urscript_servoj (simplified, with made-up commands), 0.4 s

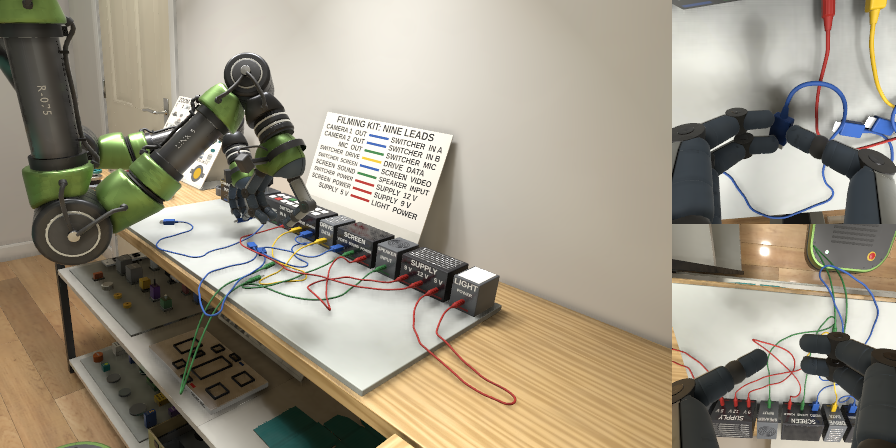R joints 16 -3 138 -38 -110 -137, 371 -370 177, 0 0 -100, -17 98 0, 28, tips 0 -23 130, 12 22 131, -12 22 131. L joints -20 18 88 39 -95 104, 540 -23 53, 6 -1 -100, -22 -98 0, 8, tips 0 11 127, 12 -17 132, -12 -12 128. Torso joints 672. Base. Camera -102 -966 447, 68 66 -33, 71 -70 7
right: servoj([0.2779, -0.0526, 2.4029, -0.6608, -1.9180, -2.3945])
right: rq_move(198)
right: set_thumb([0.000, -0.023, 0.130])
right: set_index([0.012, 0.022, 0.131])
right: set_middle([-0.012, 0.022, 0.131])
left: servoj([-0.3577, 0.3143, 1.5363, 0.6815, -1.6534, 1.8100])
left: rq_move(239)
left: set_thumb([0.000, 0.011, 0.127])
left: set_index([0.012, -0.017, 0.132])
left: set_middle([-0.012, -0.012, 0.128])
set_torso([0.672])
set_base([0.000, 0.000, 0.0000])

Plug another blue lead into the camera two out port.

left: servoj([-0.3201, 0.3622, 1.4701, 0.6721, -1.9382, 1.2919])
left: rq_move(255)
left: set_thumb([0.000, 0.004, 0.125])
left: set_index([0.012, -0.005, 0.126])
left: set_middle([-0.012, -0.010, 0.127])
set_base([0.000, 0.000, -0.0003])
